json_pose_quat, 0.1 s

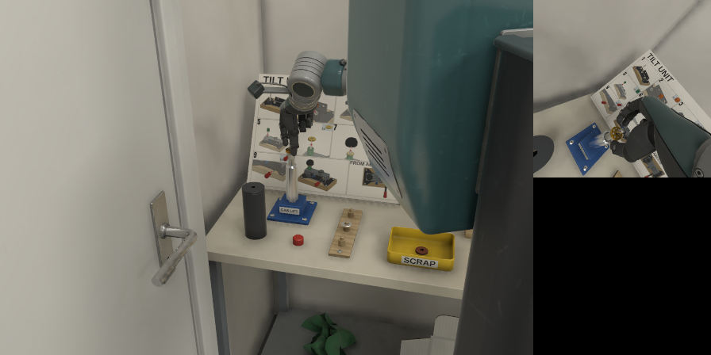R 672 70 177, 4 0 -100, 100 0 4, 34, tips 15 22 125, 24 71 125, 7 71 125, -10 40 66, -22 40 59. Base. Camera -420 279 666, 88 -12 -46, -16 -99 -4
{"arm": {"position": [0.672, 0.070, 0.177], "rotation": [0.012, 0.707, 0.707, 0.013], "gripper": 0.034, "thumb": [0.015, 0.022, 0.125], "index": [0.024, 0.071, 0.125], "middle": [0.007, 0.071, 0.125], "ring": [-0.010, 0.040, 0.066], "little": [-0.022, 0.040, 0.059]}, "base": [0.000, 0.000, 0.000]}

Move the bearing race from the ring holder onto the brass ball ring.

{"arm": {"position": [0.671, 0.069, 0.199], "thumb": [0.016, 0.022, 0.124], "index": [0.024, 0.071, 0.126], "ring": [-0.010, 0.040, 0.065]}}
